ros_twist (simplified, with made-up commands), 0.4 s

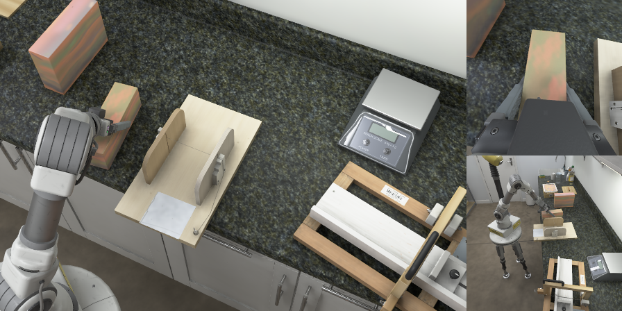R 375 394 42, 51 43 -75, 65 -76 0, 67. Camera 185 -552 1298, 27 46 -85, 85 -52 -1

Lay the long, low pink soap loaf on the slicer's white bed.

twist: {linear: {x: -0.001, y: 0.001, z: 0.038}, angular: {x: 0.01, y: -0.01, z: 0.00}}
gripper: {position: 0.057}
